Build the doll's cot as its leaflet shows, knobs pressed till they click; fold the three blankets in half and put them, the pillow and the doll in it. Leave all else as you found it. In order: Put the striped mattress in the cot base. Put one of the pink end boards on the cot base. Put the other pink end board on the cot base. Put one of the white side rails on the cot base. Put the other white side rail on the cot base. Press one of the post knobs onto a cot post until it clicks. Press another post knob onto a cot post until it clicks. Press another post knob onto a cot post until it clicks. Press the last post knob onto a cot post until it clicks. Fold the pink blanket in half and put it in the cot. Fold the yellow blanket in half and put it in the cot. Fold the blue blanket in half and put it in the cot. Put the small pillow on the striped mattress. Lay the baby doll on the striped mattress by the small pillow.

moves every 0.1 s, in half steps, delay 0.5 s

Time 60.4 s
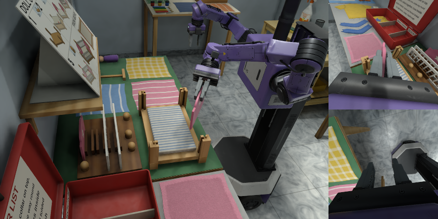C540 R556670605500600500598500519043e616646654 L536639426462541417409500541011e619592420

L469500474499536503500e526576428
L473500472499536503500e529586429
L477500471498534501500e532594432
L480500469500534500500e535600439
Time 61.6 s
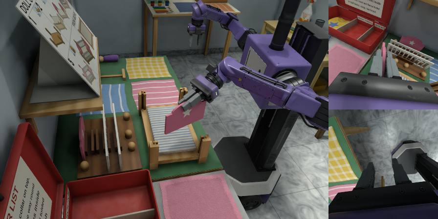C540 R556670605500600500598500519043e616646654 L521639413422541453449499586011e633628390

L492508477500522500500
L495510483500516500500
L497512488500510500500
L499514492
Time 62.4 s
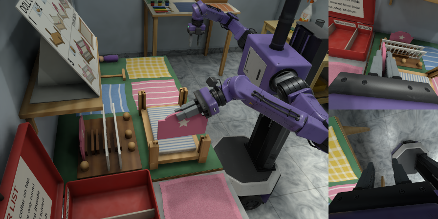C540 R556670605500600500598500519043e616646654 L517641404411541481479500598011e642643387

hold
hold
L500502500
hold
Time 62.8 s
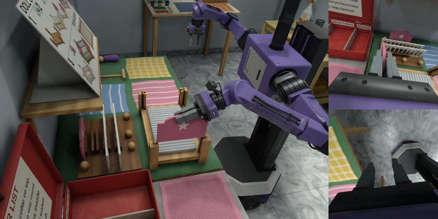C540 R556670605500600500598500519043e616646654 L517643403411541482480500598011e643644387

L497504499
L497504499
hold
L500504500
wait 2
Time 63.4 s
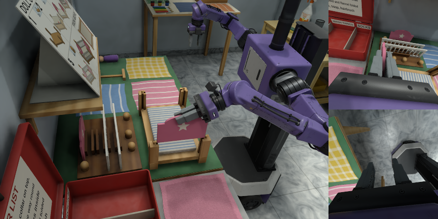C540 R556670605500600500598500519043e616646654 L517643403411541482480500598011e643644387

hold
hold
L500500500
L500502500
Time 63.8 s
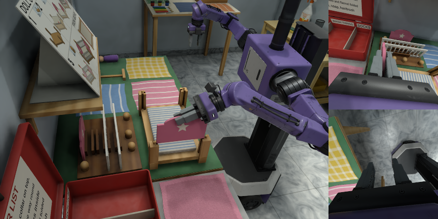C540 R556670605500600500598500519043e616646654 L517644403411541482480500598011e642644387

hold
L500504500
L500504500500502500500
L500504500
hold
L500502500
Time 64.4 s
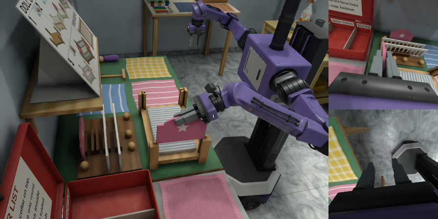C540 R556670605500600500598500519043e616646654 L517644403411541482480500598011e643644387

L500504500
hold
L501504502
L501504502
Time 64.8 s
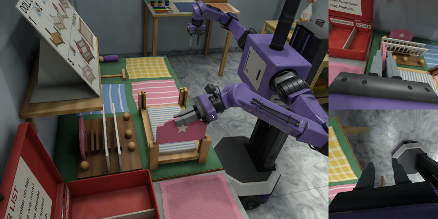C540 R556670605500600500598500519043e616646654 L517645403410541482481500598011e643645387

hold
L500504500
hold
hold
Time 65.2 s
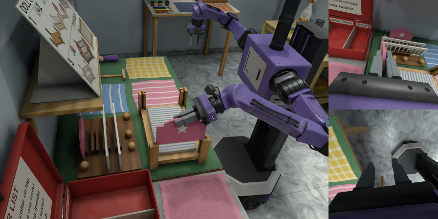C540 R556670605500600500598500519043e616646654 L517646403410541483481500598011e643645387

hold
hold
L500504500
L500508500
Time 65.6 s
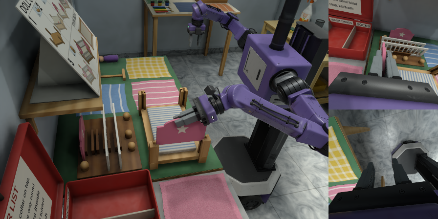C540 R556670605500600500598500519043e616646654 L517647403410541483481500598011e643645387

L500512500
L502514499
L503514501
L501514502
L501514502
L500514500
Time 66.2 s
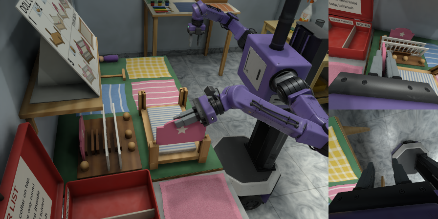C540 R556670605500600500598500519043e616646654 L516648403410541482481500598011e643646387

L500514500
L500514500
L500514500
L500514500
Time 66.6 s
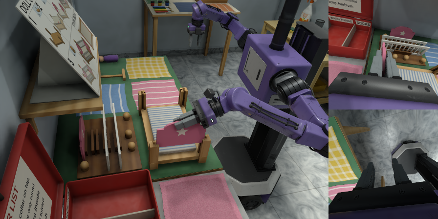C540 R556670605500600500598500519043e616646654 L517650403410541482481500598011e644647387

L500514500
L500514500
L500514500
L501514502
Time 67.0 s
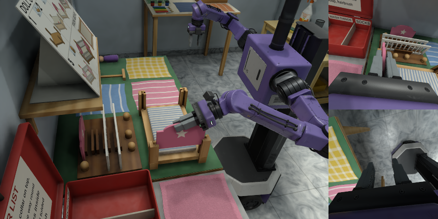C540 R556670605500600500598500519043e616646654 L517653403410541482481500598011e644647387

L501514502
L501514502
L500514500
L500514500
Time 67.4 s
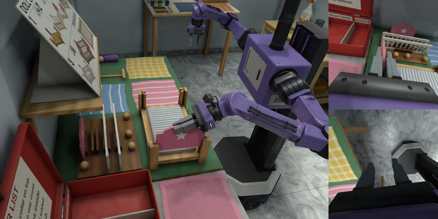C540 R556670605500600500598500519043e616646654 L516655403410541482481500598011e644648387

L500514500
L500514500
L501514502
L501514502
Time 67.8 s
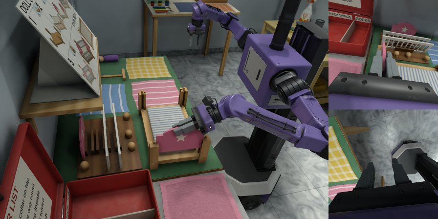C540 R556670605500600500598500519043e616646654 L517658403410541482480500598011e645649387

L503514501
L500516500
L500516500
L500514500
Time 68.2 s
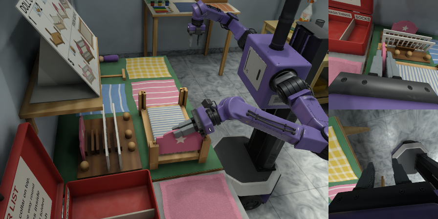C540 R556670605500600500598500519043e616646654 L516660403410541482481500598011e645649387

L500512500
L501512502
L501512502
L501512502
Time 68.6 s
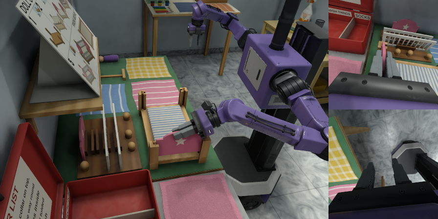C540 R556670605500600500598500519043e616646654 L517663403410541482481500598011e645650387

hold
L500506500
L500504500
L500504500
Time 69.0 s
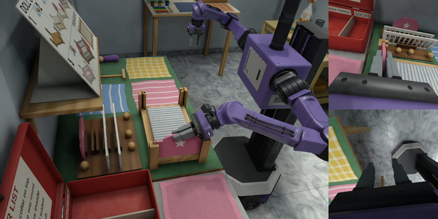C540 R556670605500600500598500519043e616646654 L517665403410541482480500598011e645651387

L500504500
L500504500
L500504500
L500504500
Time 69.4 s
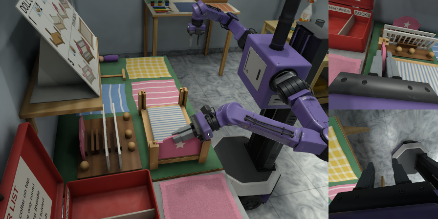C540 R556670605500600500598500519043e616646654 L517666403410541482480500598011e646651387

L501504502500498500500
hold
L500506500
L500500500500500500500
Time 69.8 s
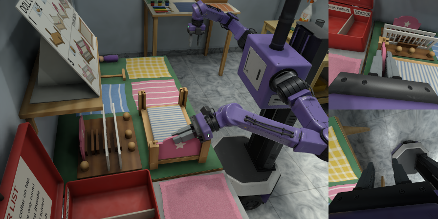C540 R556670605500600500598500519043e616646654 L517667403410541482481500598011e646651387

hold
hold
hold
hold
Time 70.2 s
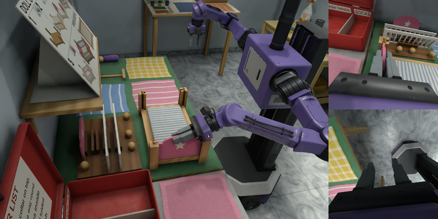C540 R556670605500600500598500519043e616646654 L517667403411541482480500598011e645651387

hold
L500500500500500500515
hold
hold
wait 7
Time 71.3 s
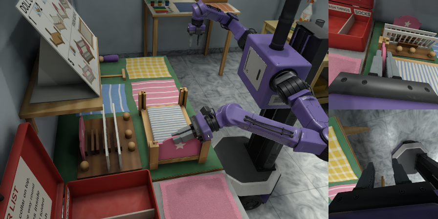C540 R556670605500600500598500519043e616646654 L517667403411541482480500598026e645651387

L500494500
L500486500
L500476500
L500468500
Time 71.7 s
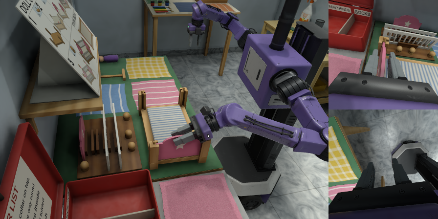C540 R556670605500600500598500519043e616646654 L517667403411541482480500598026e645651387

L503460501501496502500
L504456505501492502500
L507458510500486500500
L508466514500480500500
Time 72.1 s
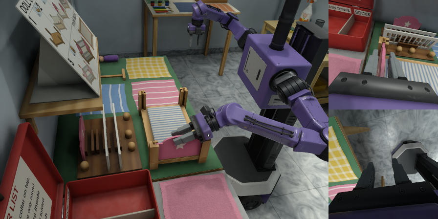C540 R556670605500600500598500519043e616646654 L517665403411541482480500598026e645650387

L510474519500474500500
L512482523500468500500
L516486528500462500500
L517490530500458500500
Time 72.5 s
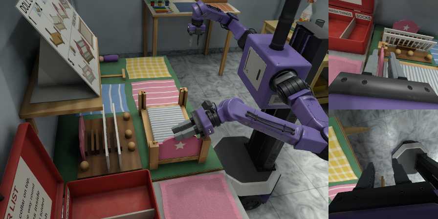C540 R556670605500600500598500519043e616646654 L517659403411540480478499597026e644648387

L518492532500456500500
L518492532500456500500
L520494533500456500500
L520494533500456500500
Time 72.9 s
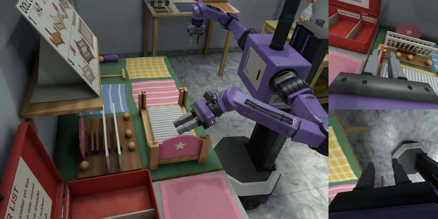C540 R556670605500600500598500519043e616646654 L519655406415541466463500593026e639640387

L522494532500456500500
L522494532500456500500
L522496532500456500500
L524498531500456500500
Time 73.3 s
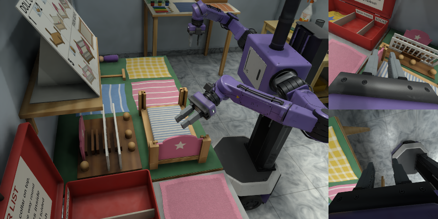C540 R556670605500600500598500519043e616646654 L522654412428541444439499579026e628626392

L524500531500456500500
L524500531500456500500
L524500531501456497500
L524500531501456497500
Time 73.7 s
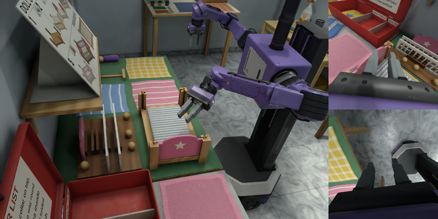C540 R556670605500600500598500519043e616646654 L526653418444541428421499561026e617613401

L524500531502456499500
L525498533500456500500
L525500533500456500500
L525500533500456500500
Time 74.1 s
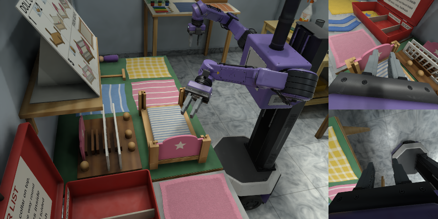C540 R556670605500600500598500519043e616646654 L529653422461540417409499542026e607604413

L526500535500456500500e470480578
L526500535500458500500e475478580
L522498532500462500500e480480576
L519498529500466500500e484484565
